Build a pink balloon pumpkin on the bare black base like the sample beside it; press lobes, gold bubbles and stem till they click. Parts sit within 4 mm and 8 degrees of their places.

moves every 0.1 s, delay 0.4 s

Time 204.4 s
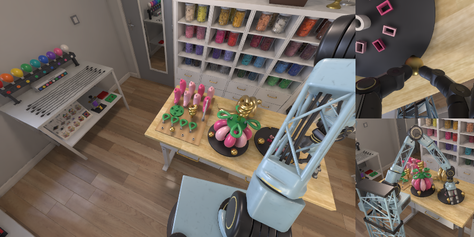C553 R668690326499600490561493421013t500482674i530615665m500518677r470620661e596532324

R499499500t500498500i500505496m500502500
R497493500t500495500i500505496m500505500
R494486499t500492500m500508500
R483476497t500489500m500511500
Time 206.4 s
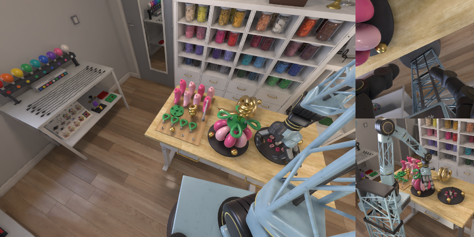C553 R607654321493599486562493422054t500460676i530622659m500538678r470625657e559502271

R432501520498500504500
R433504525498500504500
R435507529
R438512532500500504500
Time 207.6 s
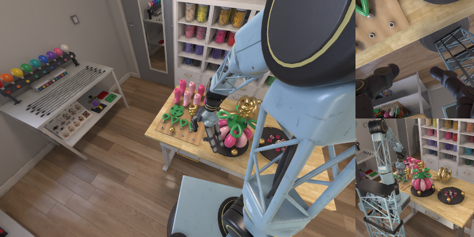C553 R528662349486597480562493422054t500460676i530622659m500538678r470625657e538507284

R454534539501500502500
R459532534501500502500
R467528528
R479522519
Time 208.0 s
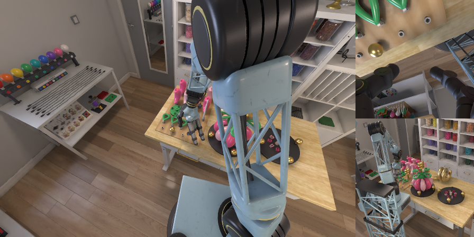C553 R505676367484596479562493422054t500460676i530622659m500538678r470625657e518521307

R489515511501500502500
R496508504
hold
hold
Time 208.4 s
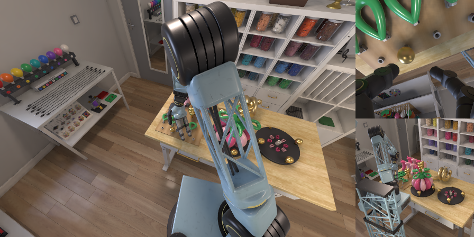C553 R492687378483596479563494422054t500460676i530622659m500538678r470625657e510531316

hold
R500504500
R500509500
R500515500
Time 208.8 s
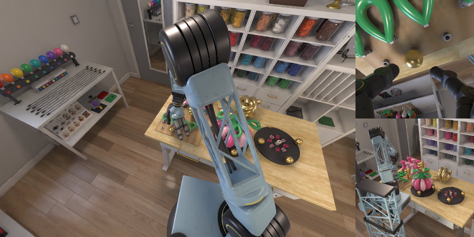C553 R490690380482596479563495422054t500460676i530622659m500538678r470625657e508534320

R501518501t500502500i500502498m500499500
R501516500t500506500m500495500
R500512500t500509500m500492500
R500506500t500511500i500503497m500489500
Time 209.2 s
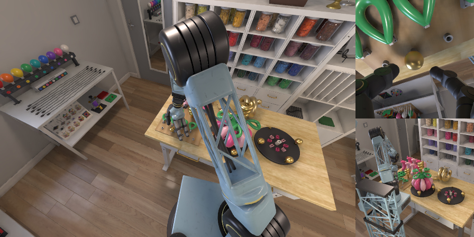C553 R490693380481596479563495422054t500460676i530622659m500538678r470625657e508536322

Rt500502500m500498500
Rt500506498i500502498m500492498r500498502
Rt500504499i500503497m500495499r500499500
Rt500509498i500501499m500487497r500497503
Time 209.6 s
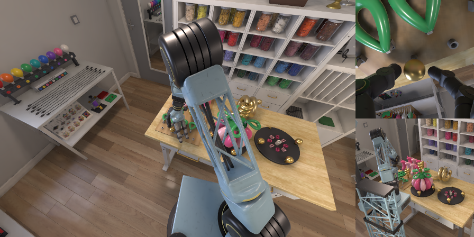C553 R490698380481596479563495422044t500466676i530621660m500532678r470625657e507538325

Rt500513496i500497502m500481494r500494505
Rt500514496i500494505m500480494r500492506
Rt500514496i500493505m500480494r500491507
Ri500495503r500492506
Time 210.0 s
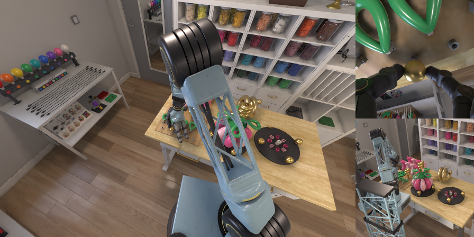C553 R490698380481596480563496422036t500470676i530620661m500529678r470623659e507539325

Ri500496503r500492505
Ri500494504r500493505
R500495500i500493504r500494504
R501489500i500497502r500494503e498495493
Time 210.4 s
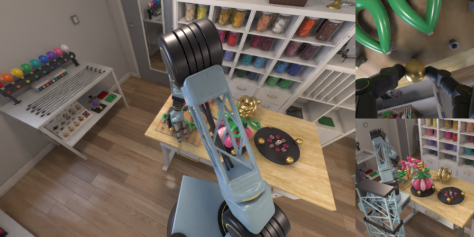C553 R490698380481596480563496422032t500471675i530612667m500527677r470614666e507539325

R502481501i500498501r500499500
R504476502i500497502r500499500
R512467508i500498501r500496502
R521458515i500498501m500480493
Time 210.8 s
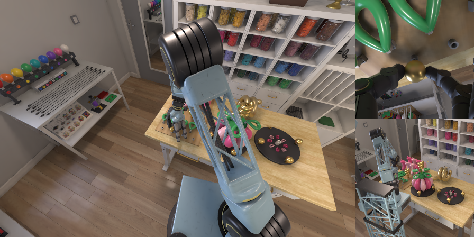C553 R490697380481596479563496422032t500472675i530605672m500527678r470606671e507538325

R530451521
R535450524i500498501r500496502
R539451526
R541453527
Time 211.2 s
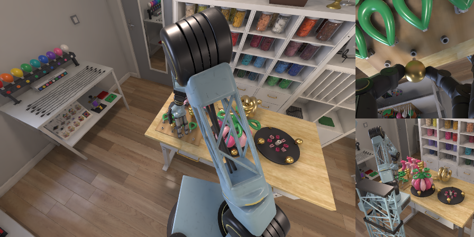C553 R494685382481596480563496422032t500472675i530603673m500527678r470602673e509533320

R544455528
R546458528
R549462527
R552465527499501500500
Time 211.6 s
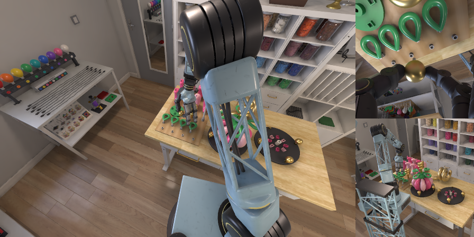C553 R508665392481596480563496422032t500472675i530601674m500527677r470598675e518527316

R555470526
R558475525
R562480521
R564484515
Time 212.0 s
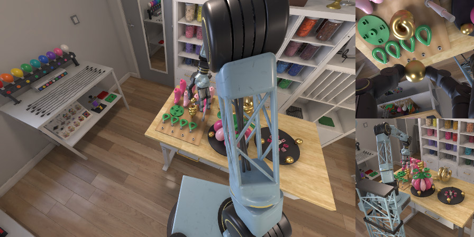C553 R527647404481596480562496422032t500472675i530601674m500527677r470597676e527524317

R566490508
R567495502
R568499496e523505509
R567503490
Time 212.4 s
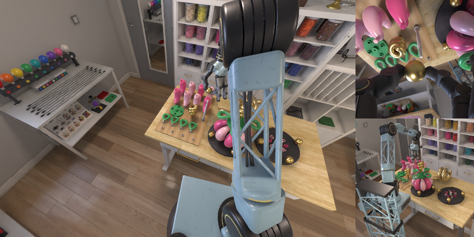C553 R555636414481596479562495422032t500472675i530601674m500527677r470597676e538527325

R565505484
R565507480
R564508477
R563509476
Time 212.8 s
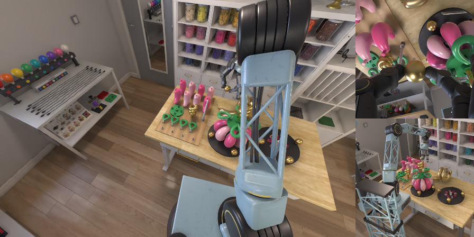C553 R583636413481596479562495422032t500472675i530601674m500527677r470597676e549529330

R562511475
R562513474
R561517475
R559521477
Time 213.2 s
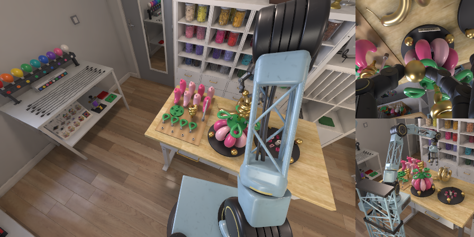C553 R606638406480596479562496422032t500472675i530601674m500527677r470597676e557530331

R557527479
R555533481
R552540486
R547546491
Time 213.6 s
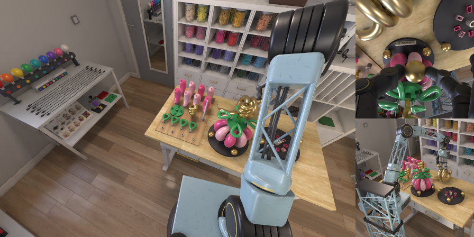C553 R632645395480596479562496422032t500472675i530601674m500527677r470597676e570533333

R540553494501501499500
R534557497e525536520
R524554499e519534519
R514548501e514529515
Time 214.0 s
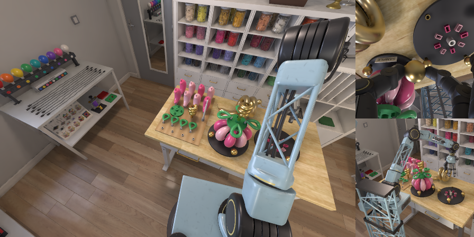C553 R655659389480596479562496422032t500472675i530601674m500527677r470597676e584541338

R506534501e509518509
R502522500e504511505
R500509501e500503502
R499503500500500499500e499501501
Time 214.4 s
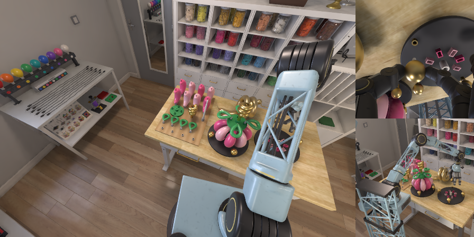C553 R667682387480596480561496421032t500472675i530601674m500527677r470597676e596556346

hold
hold
R500500500
R499502500
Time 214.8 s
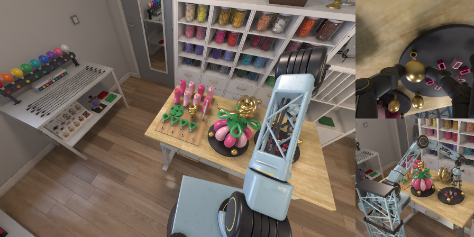C553 R668690387481596480561496421033t500471676i530601674m500527677r470597676e599562349

R499504500500500499500
R499505500
R499504500500500499500
R500504500
R500504500
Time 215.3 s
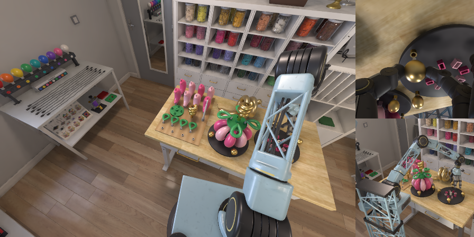C553 R668690387481596480561495421033t500471676i530601674m500528677r470597676e598562349

R500504500
R500504500
R500505500
R500505500
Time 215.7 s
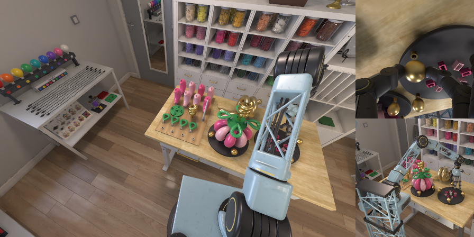C553 R668692387483596480561495421033t500471676i530601674m500528677r470597676e598562350

R500505500
R500504500
R500503500
hold
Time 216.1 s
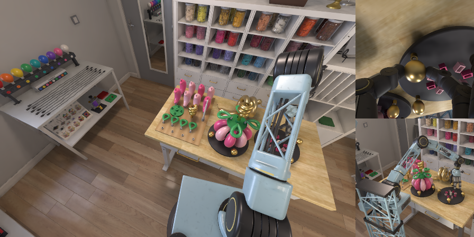C553 R668694387483596480561495421033t500471676i530601674m500528677r470597676e598564350

hold
hold
Rt500506498m500489497r500499500
Rt500501500m500499500r500499500
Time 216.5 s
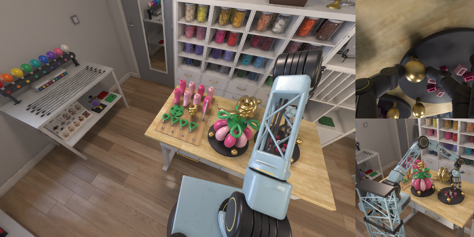C553 R668696388483596480561495421033t500471676i530601674m500528677r470597676e599565351

Rt500499500m500501500r500501500
Rr500501500
Rt500499500
Rt500499500m500500499
Rt500496500m500503500
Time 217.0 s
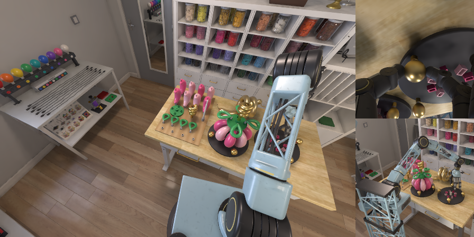C553 R668696388483596480561495421036t500470676i530601674m500529678r470597676e599565351

hold
hold
Rt500498500i500511493m500501500r500513492
R500498500i500514491r500520487
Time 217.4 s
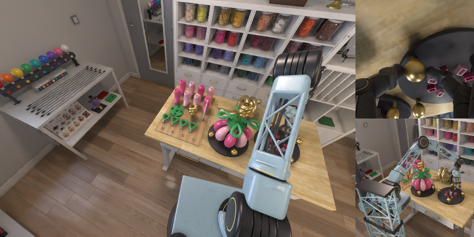C553 R668696388483596480561495421039t500468676i530601674m500530678r470598676e599565351

R500496500500500499500i500514490r500520487
R500492500501500498500i500513490r500515489
R500488500502500498500i500511491r500510492
R500486500502500497500t500504500i500509493m500497500r500507494
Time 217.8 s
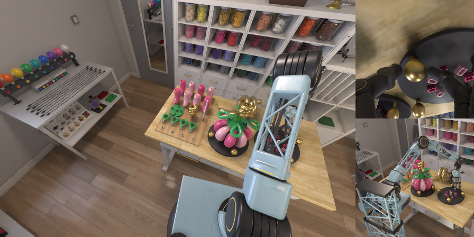C553 R668696388483596480561495421044t500465676i530605671m500532678r470603673e599565351

R500487499503500496500t500505500m500496500
R499490500503500495500t500505500m500496500
R499491500503500495500t500505500m500496500
R499494500503500495500t500505500m500496500
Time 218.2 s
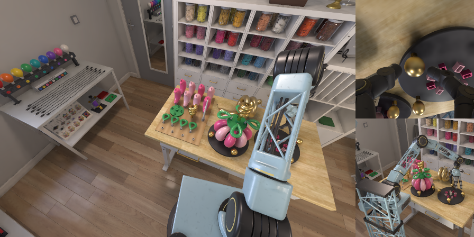C553 R668692388485597482561495421044t500465676i530621660m500532678r470622659e597562350

R500495500503500495500t500505500m500496500
R500496500502500496500t500505500m500496500
R500498500502500497500t500505500m500496500
R500499500502500497500t500505500m500496500
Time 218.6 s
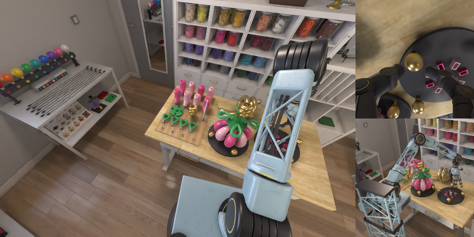C553 R668688388492599486561494421033t500471676i530625657m500527678r470624657e592555347

R500498500t500505500m500496500
R499499500501500499500t500505500m500496500
Rt500505500m500496500
R500501500t500505500m500496500
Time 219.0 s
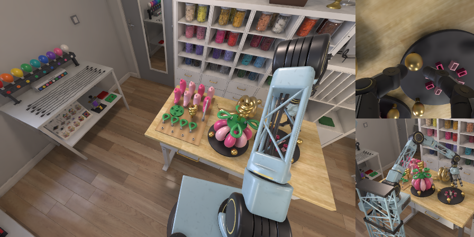C553 R668687388497599489560493421024t500476676i530625657m500523678r470624657e590552346

R500501500t500504500m500496500
R500503500t500503500m500496500
R500505500m500496500
R500507500t500502499m500498499
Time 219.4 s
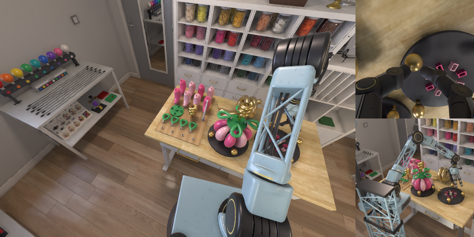C553 R668687388498600491560494420014t500481676i530625657m500519678r470624657e588551345

R500507499t500506498i500498502m500492497r500496503
R500507500t500501500i500500499m500498500r500501500
R500507500t500503499i500499500m500495499r500499501
R500510500t500504499i500498502m500494499r500497503
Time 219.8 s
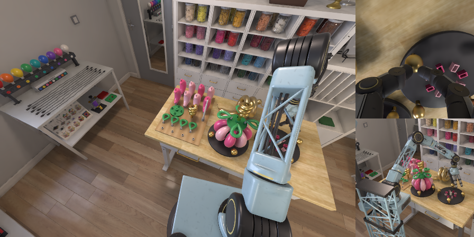C553 R668689388498600491560494420006t500485676i530625657m500514678r470624657e589552346

R500512499i500499501m500492497r500494505
R499513499i500499500r500493506
Rr500495504
R500513499i500499501r500495503
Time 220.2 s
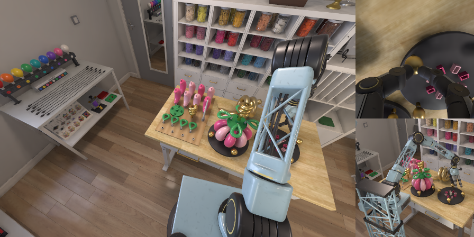C553 R669690388498600491560494420007t500486675i530620661m500515678r470624658e590553347

hold
hold
R500509499t500502499m500493498r500501500
R500505499t500497500i500504497m500498499r500505497
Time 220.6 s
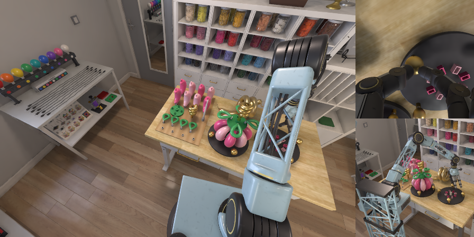C553 R669690388498600491560494420007t500486675i530615665m500516677r470616664e590553347

R500502499t500491501i500505495m500504501r500508494
R500500499t500489501m500506501r500509493
R500499500t500488502i500505496m500507501r500507494
Rt500491501i500503497
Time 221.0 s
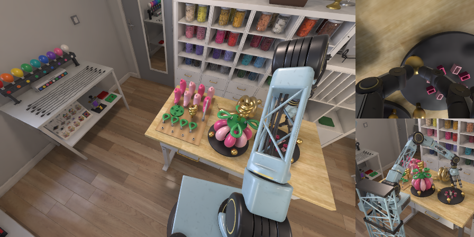C553 R669690388498600491560494420007t500486675i530619662m500516677r470616664e590553346

R500499500t500497500i500506495m500502500
hold
R500498500t500501500
R500493500500499499500t500501500i500503497
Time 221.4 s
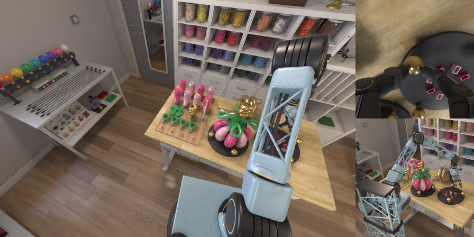C553 R668690388498600491560494420022t500476676i530619662m500521678r470624658e589553346

R499485500500498499500
R496471501500494500500
R493458502500488500500
R485446506501481500500
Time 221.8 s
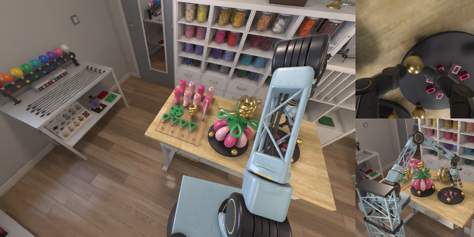C553 R668689388499600491561493421025t500474676i530624658m500523678r470625657e589552346

R476442510501475500500
R465445517500472500500
R458452522500471500500
R451461527500472501500
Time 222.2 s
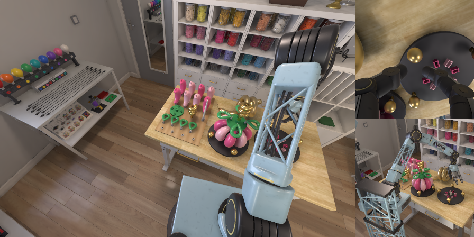C553 R665673389501600491573494432024t500475676i530625657m500523678r470625657e584542339

R447468529501474501500
R445477531501475501500
R442485533500476501500
R442492535500475501500
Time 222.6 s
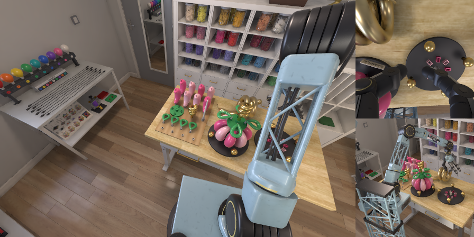C553 R649652397504600494594494466024t500475676i530625657m500523678r470625657e574530329

R442497536501474501500
R442500537501474501500
R442503536501474501500
R442507536501475502500
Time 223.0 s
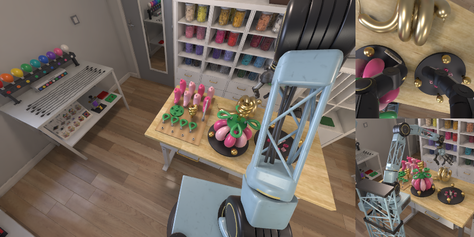C553 R625645411505600496600495502024t500475676i530625657m500523678r470625657e565526325

R442509535501476502500
R442509535501477501500
R441510535501477501500
R442510535501476501500
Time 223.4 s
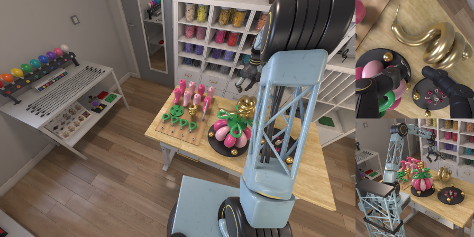C553 R604645424505600499594495535024t500475676i530625657m500523678r470625657e561527327

R443511535500476502500e484520520
R443512535500477502500e484523522
R443513534501478501500
R449513530501480501500
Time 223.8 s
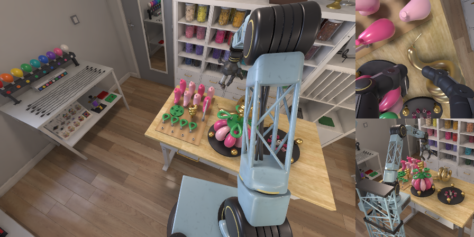C553 R576650440504600501573497568024t500475676i530625657m500523678r470625657e554534335

R458511524501484501500
R471511517500489501500
R484509511501494501500
R494505504501497501500
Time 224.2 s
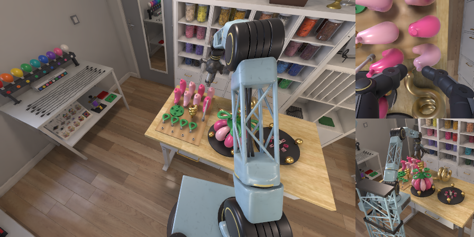C553 R553655454502600502548498588024t500475676i530625657m500523678r470625657e547545345

hold
R500499500
hold
R501501500
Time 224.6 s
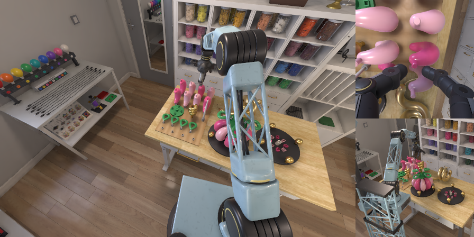C553 R544658459501600502538498592024t500475676i530625657m500523678r470625657e545550349

R502506499
R502512499t500502500m500498500
R501516499500501500500t500505500m500495500
R501515500
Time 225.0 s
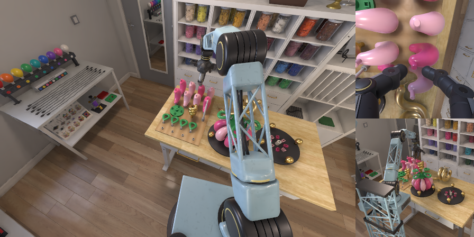C553 R544658460501600502538498593024t500475676i530625657m500523678r470625657e545550349

R500508500t500505500m500495500
R500503500t500505500m500495500
R500500499t500505500m500495500
Rt500505500m500495500
